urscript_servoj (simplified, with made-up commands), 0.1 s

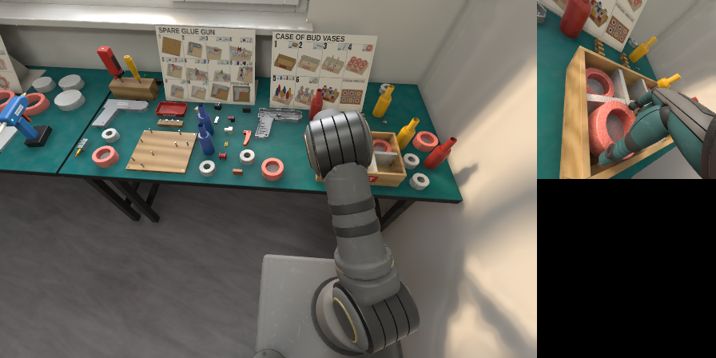R joints -26 46 -24 100 -46 21 97, 557 -33 86, 0 -3 -100, 70 -71 2, 54, tips 13 -7 104, 13 82 106, 5 38 55. Torso joints 532. Base. Head 4 57. Camera 9 164 771, 54 4 -84, 7 -100 0
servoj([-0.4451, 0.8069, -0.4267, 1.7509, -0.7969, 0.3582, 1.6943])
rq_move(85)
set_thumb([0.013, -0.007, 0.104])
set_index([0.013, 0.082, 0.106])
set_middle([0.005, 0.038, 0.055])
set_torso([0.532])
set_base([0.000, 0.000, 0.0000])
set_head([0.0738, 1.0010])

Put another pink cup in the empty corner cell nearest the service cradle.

servoj([-0.4692, 0.9086, -0.4525, 1.7167, -0.7998, 0.3164, 1.7519])
rq_move(132)
set_thumb([0.012, 0.001, 0.106])
set_index([0.013, 0.078, 0.106])
set_base([0.000, 0.000, -0.0001])
